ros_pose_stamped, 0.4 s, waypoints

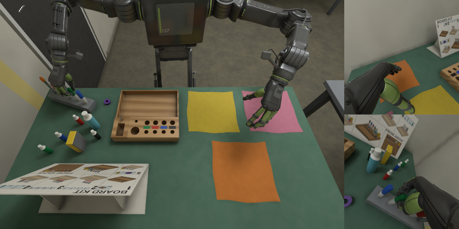R 312 -524 116, -1 0 -100, 93 -38 0, 11, tips 15 35 124, 24 60 125, 6 61 125, -10 40 62, -21 40 56. L 522 256 204, -5 -46 -89, -99 11 0, 96, tips 15 12 123, 21 -106 124, 4 -106 125, -13 -107 122, -28 -104 102. Base. Camera 858 -33 760, -51 0 -86, 4 100 -2
right_pose: {position: {x: 0.3119, y: -0.5236, z: 0.1162}, orientation: {x: -0.829, y: -0.559, z: 0.002, w: 0.001}}
right_gripper: {position: 0.0106}
right_thumb: {thumb_x: 0.0150, thumb_y: 0.0347, thumb_z: 0.1241}
right_index: {index_x: 0.0241, index_y: 0.0599, index_z: 0.1250}
right_middle: {middle_x: 0.0062, middle_y: 0.0606, middle_z: 0.1253}
right_ring: {ring_x: -0.0099, ring_y: 0.0403, ring_z: 0.0616}
right_little: {little_x: -0.0209, little_y: 0.0398, little_z: 0.0556}
left_pose: {position: {x: 0.5219, y: 0.2558, z: 0.2038}, orientation: {x: 0.646, y: -0.726, z: 0.159, w: 0.176}}
left_gripper: {position: 0.0960}
left_thumb: {thumb_x: 0.0151, thumb_y: 0.0120, thumb_z: 0.1231}
left_index: {index_x: 0.0211, index_y: -0.1056, index_z: 0.1242}
left_middle: {middle_x: 0.0040, middle_y: -0.1062, middle_z: 0.1253}
left_ring: {ring_x: -0.0125, ring_y: -0.1069, ring_z: 0.1215}
left_little: {little_x: -0.0281, little_y: -0.1044, little_z: 0.1022}
base: {forward: 0.0000, left: 0.0000, turn_left: 0.000}

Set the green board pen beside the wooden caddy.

right_pose: {position: {x: 0.3123, y: -0.5241, z: 0.1182}, orientation: {x: -0.829, y: -0.559, z: 0.003, w: 0.001}}
right_gripper: {position: 0.0000}
right_thumb: {thumb_x: 0.0170, thumb_y: 0.0477, thumb_z: 0.1201}
right_index: {index_x: 0.0223, index_y: 0.0528, index_z: 0.1230}
right_middle: {middle_x: 0.0060, middle_y: 0.0543, middle_z: 0.1229}
right_ring: {ring_x: -0.0098, ring_y: 0.0411, ring_z: 0.0566}
right_little: {little_x: -0.0209, little_y: 0.0400, little_z: 0.0527}
left_pose: {position: {x: 0.5218, y: 0.2559, z: 0.2038}, orientation: {x: 0.646, y: -0.726, z: 0.159, w: 0.176}}
base: {forward: 0.0000, left: 0.0002, turn_left: 0.000}
